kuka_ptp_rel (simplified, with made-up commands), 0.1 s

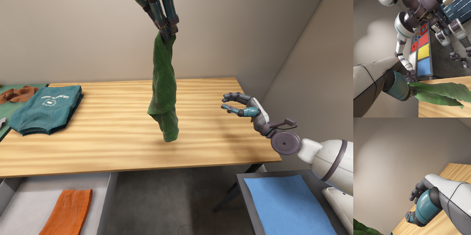R joints 33 73 -47 121 96 18 55, 613 -212 1077, 32 95 1, 95 -32 0, 35, tips 21 30 153, 30 85 154, 6 85 155. L joints 119 42 -78 101 137 -80 -87, 585 27 1361, 25 -33 -91, 80 60 1, 0, tips 22 -49 153, 32 -63 155, 11 -63 156. Torso joints 525. Base. Head 0 49. Camera 159 0 1498, 66 0 -75, 0 -100 0

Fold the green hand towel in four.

R: PTP_REL {A1 0.01, A2 0.00, A3 -0.01, A4 0.03, A5 0.09, A6 0.00, A7 -0.11}
R: GRIP(34.5)
L: PTP_REL {A1 -1.25, A2 1.26, A3 1.17, A4 1.28, A5 -0.28, A6 2.01, A7 -1.80}
